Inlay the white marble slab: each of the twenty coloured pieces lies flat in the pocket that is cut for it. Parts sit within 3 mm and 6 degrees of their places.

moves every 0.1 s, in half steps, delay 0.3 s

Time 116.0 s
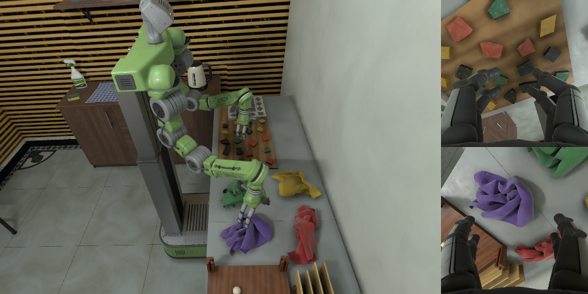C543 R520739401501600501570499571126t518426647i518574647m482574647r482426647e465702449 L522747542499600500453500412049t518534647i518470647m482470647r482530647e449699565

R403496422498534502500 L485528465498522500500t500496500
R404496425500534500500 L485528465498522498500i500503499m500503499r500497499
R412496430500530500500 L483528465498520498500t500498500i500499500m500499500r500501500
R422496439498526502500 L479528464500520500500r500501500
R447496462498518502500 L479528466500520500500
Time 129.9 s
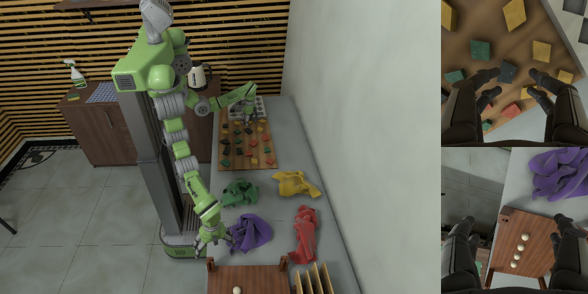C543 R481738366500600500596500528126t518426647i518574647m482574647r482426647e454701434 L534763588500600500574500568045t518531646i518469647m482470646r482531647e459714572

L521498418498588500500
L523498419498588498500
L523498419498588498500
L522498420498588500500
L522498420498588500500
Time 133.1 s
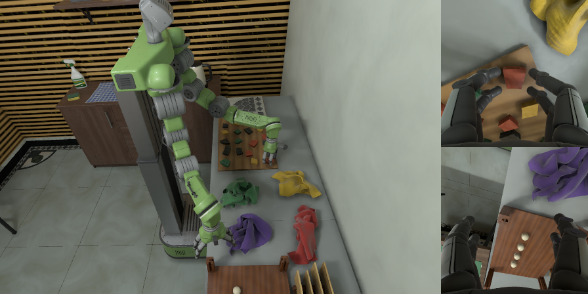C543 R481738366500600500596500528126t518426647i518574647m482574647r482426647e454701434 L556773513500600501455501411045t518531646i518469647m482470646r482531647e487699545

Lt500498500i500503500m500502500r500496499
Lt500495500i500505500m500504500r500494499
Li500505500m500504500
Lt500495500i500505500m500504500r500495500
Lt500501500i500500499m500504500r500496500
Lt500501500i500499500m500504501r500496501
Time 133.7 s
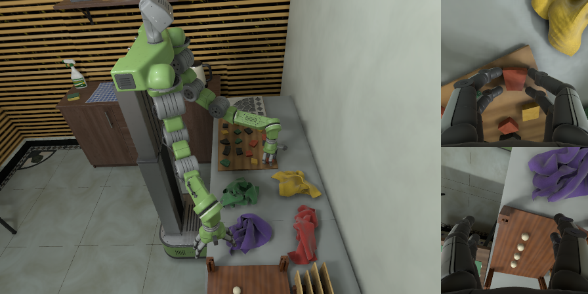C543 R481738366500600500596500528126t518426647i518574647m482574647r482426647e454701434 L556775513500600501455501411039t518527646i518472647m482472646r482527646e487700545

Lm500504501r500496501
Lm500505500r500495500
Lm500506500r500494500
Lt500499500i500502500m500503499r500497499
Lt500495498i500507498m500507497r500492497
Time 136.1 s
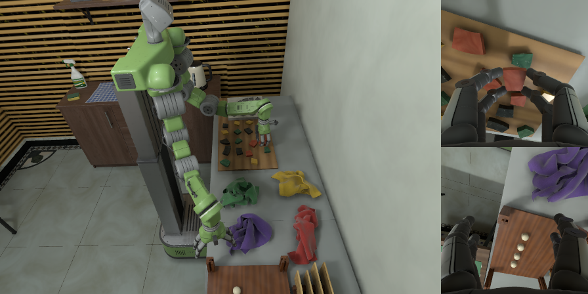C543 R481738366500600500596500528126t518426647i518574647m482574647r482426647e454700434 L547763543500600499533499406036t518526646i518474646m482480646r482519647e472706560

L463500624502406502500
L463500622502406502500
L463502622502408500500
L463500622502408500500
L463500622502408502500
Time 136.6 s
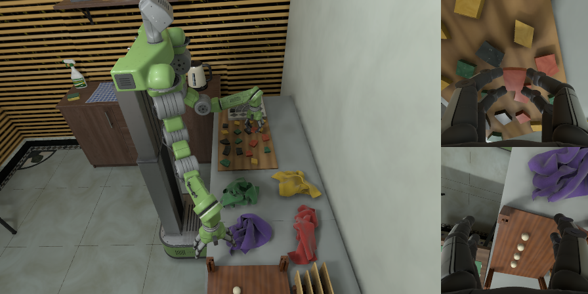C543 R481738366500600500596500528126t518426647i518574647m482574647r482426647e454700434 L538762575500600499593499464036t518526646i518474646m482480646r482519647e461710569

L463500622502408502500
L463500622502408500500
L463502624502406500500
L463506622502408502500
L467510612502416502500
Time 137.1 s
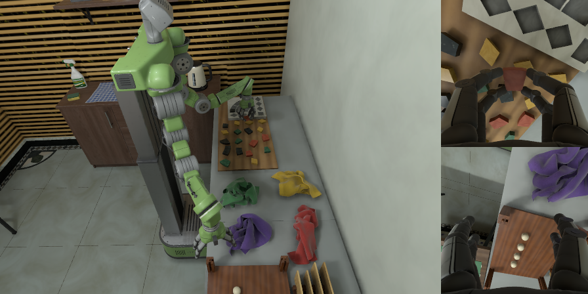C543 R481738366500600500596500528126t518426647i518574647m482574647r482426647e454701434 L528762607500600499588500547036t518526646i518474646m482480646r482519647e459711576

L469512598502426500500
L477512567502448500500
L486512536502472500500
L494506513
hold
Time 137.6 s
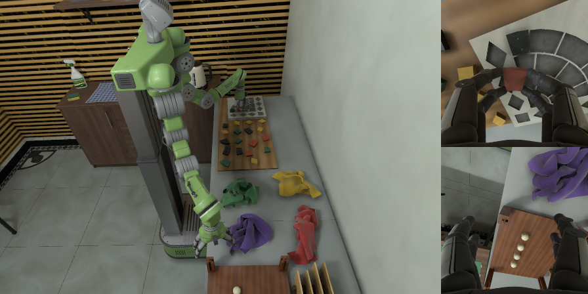C543 R481738367500600500596500528126t518426647i518574647m482574647r482426647e454700434 L520764637500600499528501596036t518526646i518474646m482480646r482519647e462711587

hold
hold
hold
hold
L498502500
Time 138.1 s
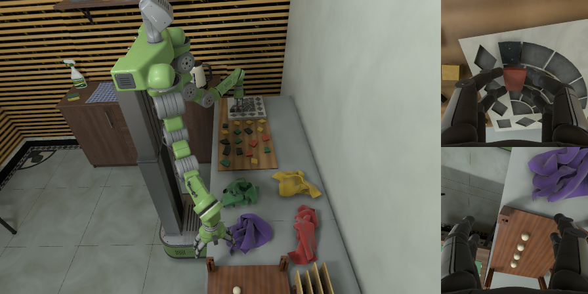C543 R481738366500600500596500528126t518426647i518574647m482574647r482426647e454701434 L518766642500600500516500599036t518526646i518474646m482480646r482519647e463712589

L498506500500498500500
L500508500
L500510500
L498510500
L498510500
L498510500
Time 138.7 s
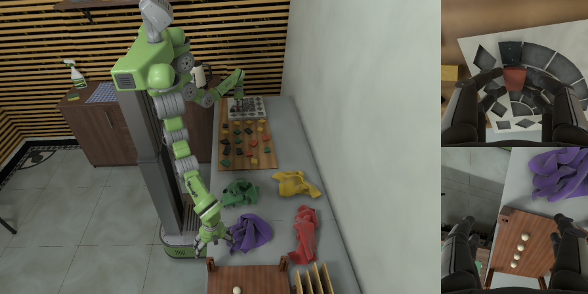C543 R481738366500600500596500528126t518426647i518574647m482574647r482426647e454701434 L518767642500600500515500599036t518526646i518474646m482480646r482519647e463712589

L498508500
L498506500t500496499i500506499m500507498r500493498
Lt500501500i500501500m500501500r500499500
Li500499500m500499500r500501500
Lt500502500i500499500m500499500r500502500
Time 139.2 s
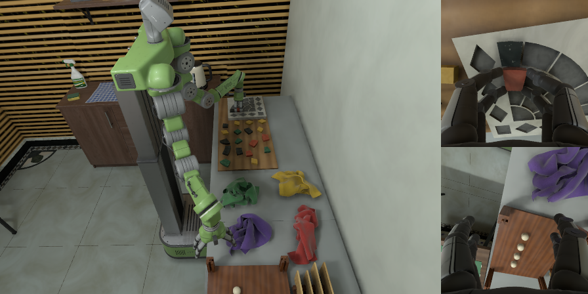C543 R481738366500600500596500528126t518426647i518574647m482574647r482426647e454701434 L518770642500600500515500599036t518526646i518474646m482480646r482519647e463713589

Lt500502500i500498500m500498500r500503500
Lt500503500i500498500m500497500r500503500
Lt500504500i500495500m500490500r500511500
Lt500502500i500496500m500488500r500513500
Lm500489500r500512500
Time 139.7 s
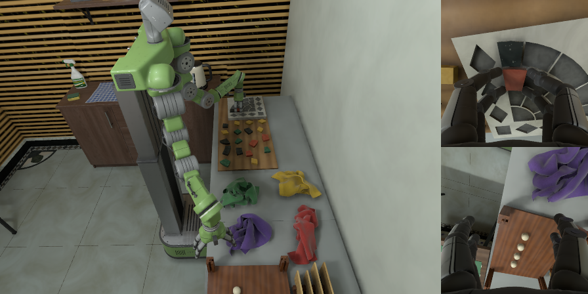C543 R481738366500600500596500528126t518426647i518574647m482574647r482426647e454701434 L518771641500600500515500599040t518528646i518472647m482478647r482521647e463713589

Li500499500m500493500r500508500
Lr500501500
Lr500497500
Lm500499500r500496500
Lm500501500
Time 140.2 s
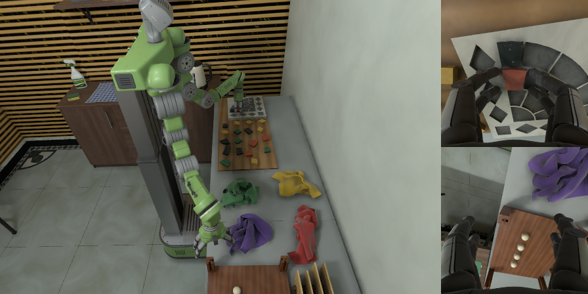C543 R481738366500600500596500528126t518426647i518574647m482574647r482426647e454701434 L518771641500600500515500599047t518531646i518468647m482466646r482535646e463713589

hold
Lm500502500
hold
Lm500503500
Lm500503500
Lm500503500
Lm500503500
Lm500503500
L498498500
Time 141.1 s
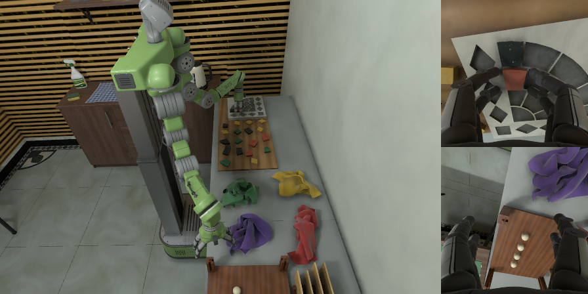C543 R481738366500600500596500528126t518426647i518574647m482574647r482426647e454701434 L518771641500600500515500599047t518531646i518468647m482467646r482532646e463713589

L498488500i500501500
L500476500
L503468490500504500500m500499500
L510468477500512500500i500501500m500501500r500499500
L524476447500528500500m500499500
L541484419500542500500
L552494399500552500500
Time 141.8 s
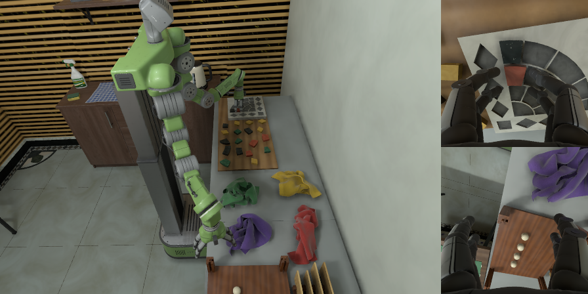C543 R481738367500600500596500528126t518426647i518574647m482574647r482426647e454701434 L519766641500600500516500599047t518531646i518469647m482470647r482532646e463712588

L556498389498558500500
L558500386498560500500
L556500387498560500500
L556500387498560500500
L558500387498560500500
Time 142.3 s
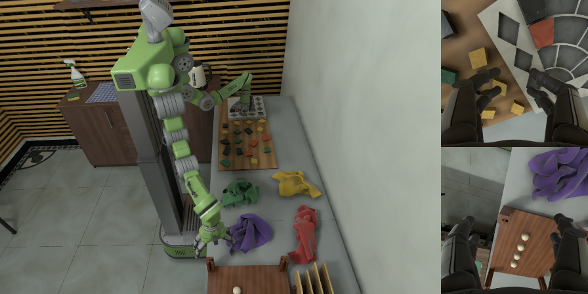C543 R481738366500600500596500528126t518426647i518574647m482574647r482426647e454701434 L530763618500600501554500584046t518531646i518469647m482469647r482531646e464712581

L558506386498560500500
L558510387498558498500
L553518395498554498500
L546522410498548498500
L531524440496534499500
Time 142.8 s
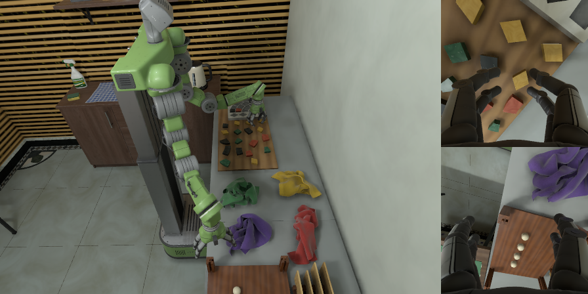C543 R481738366500600500596500528126t518426647i518574647m482574647r482426647e454701434 L546763587499600501591501542046t518531646i518469647m482469647r482531646e471710573

L515520470496518497500
L504512490498506498500
hold
hold
hold
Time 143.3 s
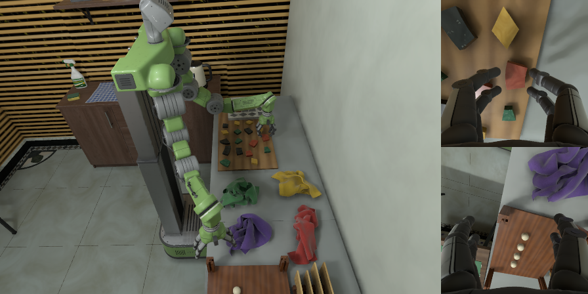C543 R481738366500600500596500528126t518426647i518574647m482574647r482426647e454701434 L557769567499600501600501506046t518531646i518469647m482469647r482531646e480708567

hold
hold
hold
L499498504
hold
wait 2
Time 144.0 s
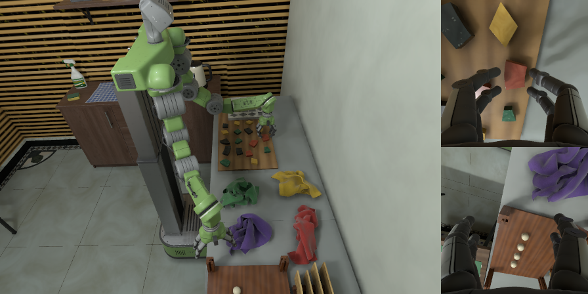C543 R481738366500600500596500528126t518426647i518574647m482574647r482426647e454701434 L557770566500600500600500506046t518531646i518469647m482469647r482531646e480708567

L500510500500502500500
L500520498
L500522500498502500500
L498520502
L498510502
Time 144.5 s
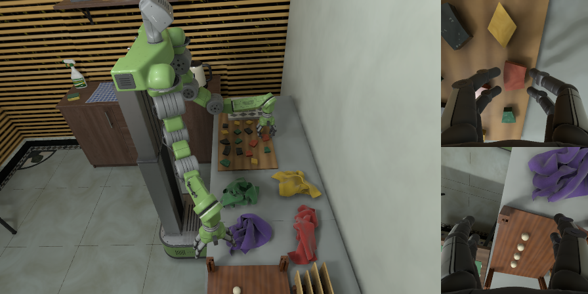C543 R481738366500600500596500528126t518426647i518574647m482574647r482426647e454701434 L557771566500600500600500505046t518531646i518469647m482469647r482531646e480708567

L498502502
hold
Lt500498500i500503500m500503500r500497500
Lt500495500i500505500m500505500r500495500
Li500505500m500505500
Lt500495500i500505500m500505500r500495500
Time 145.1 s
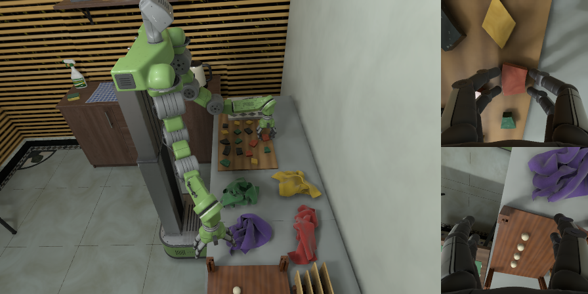C543 R481738366500600500596500528126t518426647i518574647m482574647r482426647e454701434 L557775566500600500600500505046t518531646i518469647m482469647r482531646e480709567

Lt500498499i500503499m500503499r500497499
Lt500495499i500508498m500508498r500492498
Lt500492497i500514496m500513496r500487496
Lt500491497m500514496r500486496
hold
Lt500492498r500487497
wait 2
L498480502
L497462504
L494452511500502500500
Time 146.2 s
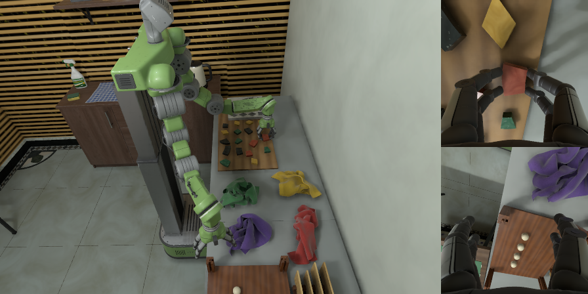C543 R481738366500600500596500528126t518426647i518574647m482574647r482426647e454701434 L557775566500600500600500505037t518526646i518473646m482473646r482526646e480709567

L490452525500504500500
L478464553500510500500
L465478584500516500500
L458490603500520500500
L454496612500522502500
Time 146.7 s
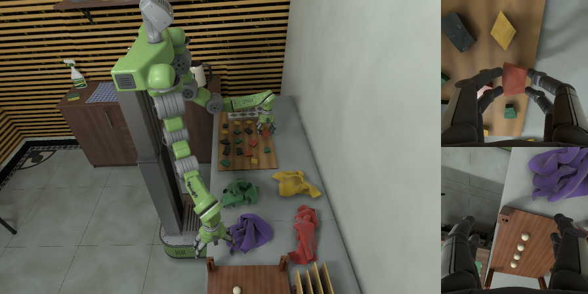C543 R481738366500600500596500528126t518426647i518574647m482574647r482426647e454701434 L556766569500600500600500503037t518527646i518473646m482473646r482526646e479708568

L452500616502522502500
L452500614502522500500
L454500614500522500500
L454500614500522500500
L452500616502522500500
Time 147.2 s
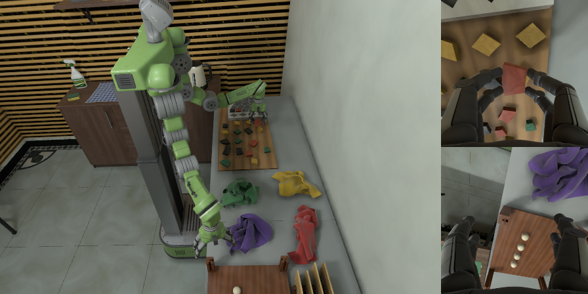C543 R481738366500600500596500528126t518426647i518574647m482574647r482426647e454700434 L546763595500600499599500485037t518527646i518473646m482473646r482526646e471708576

L452500614502522500500
L454500614502522500500
L454504614502522502500
L456510604502520502500
L462512591502516500500
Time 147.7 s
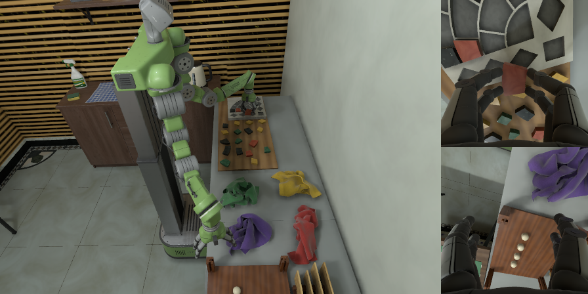C543 R481738366500600500596500528126t518426647i518574647m482574647r482426647e454700434 L533763626500600499594499465037t518527646i518473646m482473646r482526646e468707585

L474512561500512500500
L487510532
L494506511502502500500
hold
hold
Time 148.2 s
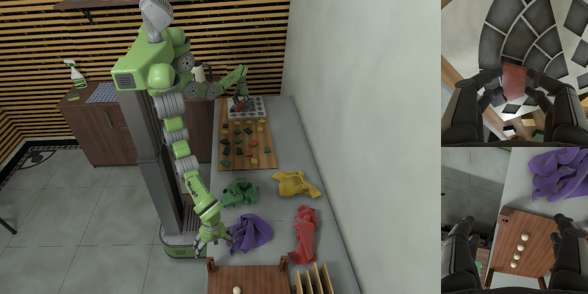C543 R481738367500600500596500528126t518426647i518574647m482574647r482426647e454700434 L523766652499600498586500450037t518527646i518473646m482473646r482526646e469703597

hold
L498498500
hold
hold
L498498498
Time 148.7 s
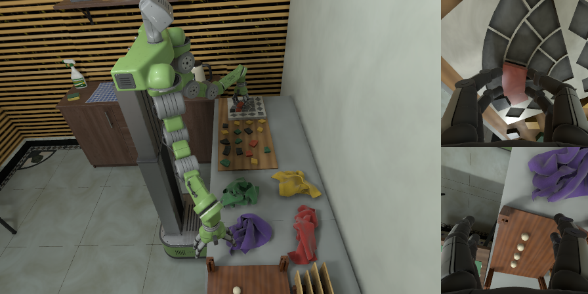C543 R481738367500600500596500528126t518426647i518574647m482574647r482426647e454701434 L522767653499600499586500449037t518527646i518473646m482473646r482526646e470703598

hold
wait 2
L498500502
L496504499
L496508499
L496510499
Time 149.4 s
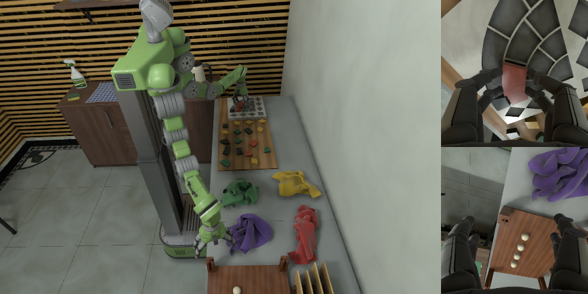C543 R481738367500600500596500528126t518426647i518574647m482574647r482426647e454701434 L522767653499600499586500449037t518527646i518473646m482473646r482526646e469703598

L498508500
L498508500500502498500
L498506500
L498506500500500500500
L498506500t500496499i500507498m500507498r500493498
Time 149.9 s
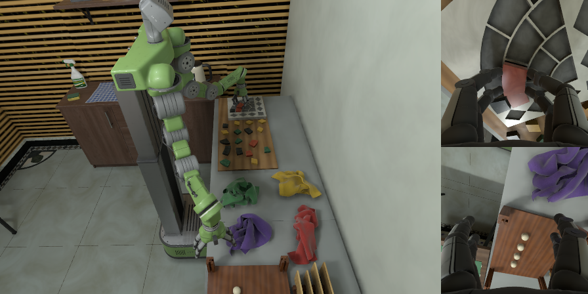C543 R481738367500600500596500528126t518426647i518574647m482574647r482426647e454701434 L522769653499600499586500449037t518527646i518473646m482473646r482526646e469704598

Lt500501500i500501500m500501500r500499500
Li500499500m500499500r500501500
Lt500501500i500498500m500498500r500502500
Lt500502500i500498500m500498500r500502500
Lt500503500i500497500m500498500r500502500
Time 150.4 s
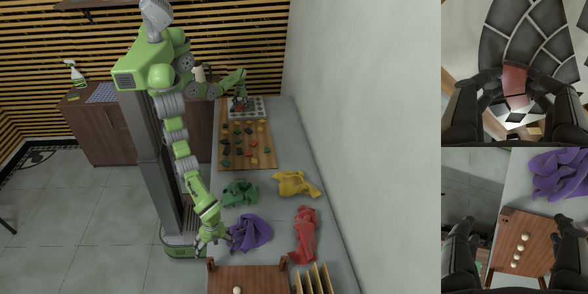C543 R481738367500600500596500528126t518426647i518574647m482574647r482426647e454701434 L522771653499600499586500448039t518528646i518473647m482472646r482527646e469704598

Li500497500m500497500r500503500
Lt500502500i500497500r500503500
Lm500498500
hold
Lt500501500
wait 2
L498486500
L498474500
L500468490500502500500
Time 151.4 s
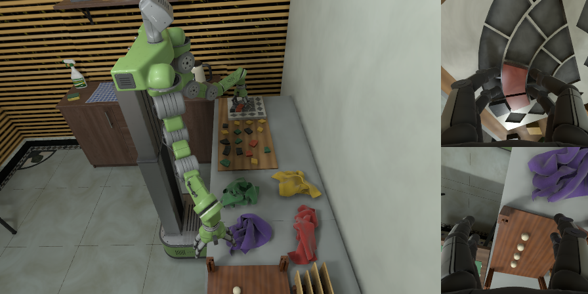C543 R481738367500600500596500528126t518426647i518574647m482574647r482426647e454701434 L522771653499600499586500448049t518532646i518468647m482468646r482532646e469705598

L504468476500504500500t500498500i500502500m500501500r500499500
L507476442500512500500t500497500i500505499m500505499r500495499
L512484411500518500500t500499500i500501500m500501500r500499500
L515492389500522500500t500498500i500504500m500504500r500496500
L519498379500524500500t500500501i500499501m500499501r500501501
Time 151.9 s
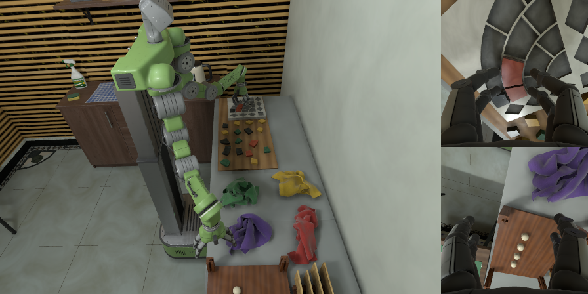C543 R481738367500600500596500528126t518426647i518574647m482574647r482426647e454701434 L522765650500600500585500447048t518532646i518468647m482468646r482532646e468704596

L521500376498526500500i500499500
L521500378498526500500t500501500r500502500
L523502378498526500500m500499500
L523502378498526500500
L525500378498526500500
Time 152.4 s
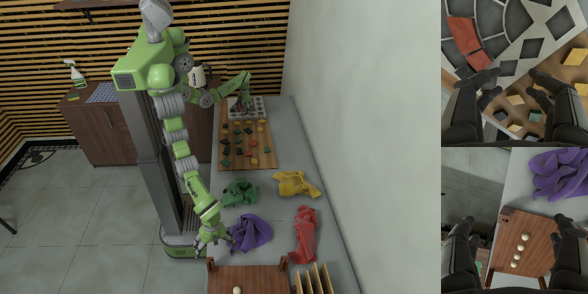C543 R481738366500600500596500528126t518426647i518574647m482574647r482426647e454701434 L527762621500600501572501431044t518530647i518470647m482470647r482530647e462707581

L525500378498526500500
L519500377498524500500
L513500377496524499500
L503500375496526499500
L493500375498526500500
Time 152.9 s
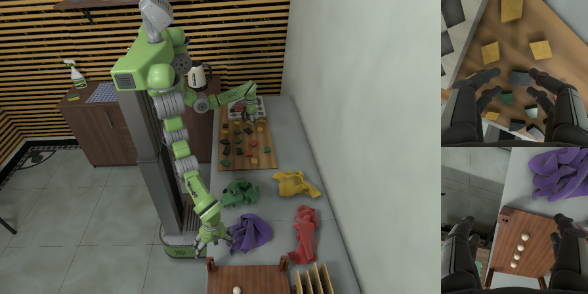C543 R481738366500600500596500528126t518426647i518574647m482574647r482426647e454701434 L534763588500600501553501415045t518531647i518470646m482470647r482531646e459709571

L487506377498526500500
L484512378498524500500
L483518386498522500500
L485524401496520499500
L490526434496514499500
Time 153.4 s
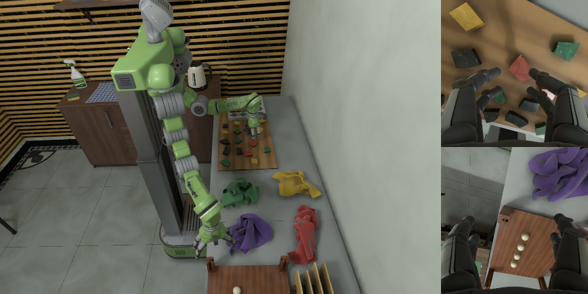C543 R481738366500600500596500528126t518426647i518574647m482574647r482426647e454701434 L534763554500600501532501405045t518531647i518470646m482470647r482531646e458709565

L495522467498508500500
L498512488
hold
L498498502498500500500
hold
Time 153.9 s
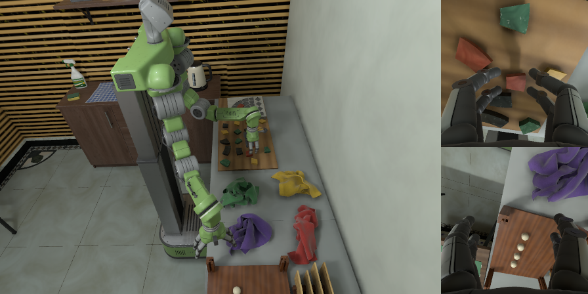C543 R481738366500600500596500528126t518426647i518574647m482574647r482426647e454701434 L532769532500600501517501401045t518531646i518470646m482470647r482531646e460711560

L498502502
L498510502500502500500
L500518500498502500500
L500522500498502500500
L500520502
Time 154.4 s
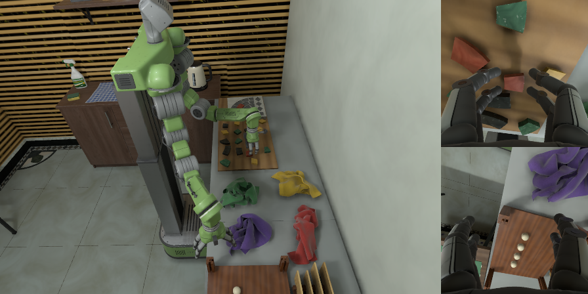C543 R481738366500600500596500528126t518426647i518574647m482574647r482426647e454701434 L532770532500600500517500401045t518531646i518470646m482470647r482531646e459711560

L498510502
hold
hold
Lt500497500i500502500m500503500r500497500
L500500502t500495500i500505500m500505500r500495500
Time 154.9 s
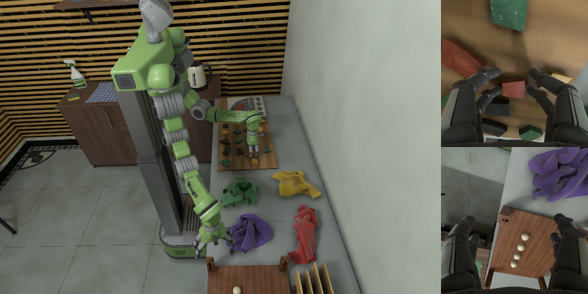C543 R481738366500600500596500528126t518426647i518574647m482574647r482426647e454701434 L532774531500600500515500401045t518531646i518470646m482470647r482531646e460712560

Lt500495500m500505500
Lt500495500i500505500m500506500r500495500
Lt500499500i500501500m500501500r500499500
Lt500498499i500504499m500506498r500494499
Lt500495498i500509497m500512496r500489497
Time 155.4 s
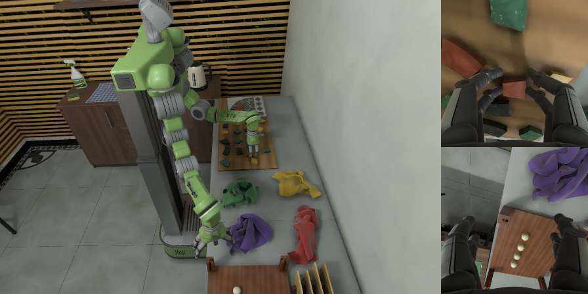C543 R481738366500600500596500528126t518426647i518574647m482574647r482426647e454701434 L532775532500600500515500401036t518526646i518474646m482473647r482527647e460712560

Lt500492498i500512497m500515496r500486496
Lm500514496
Lt500497499i500504499
hold
Lt500506502i500491503m500504500r500495500
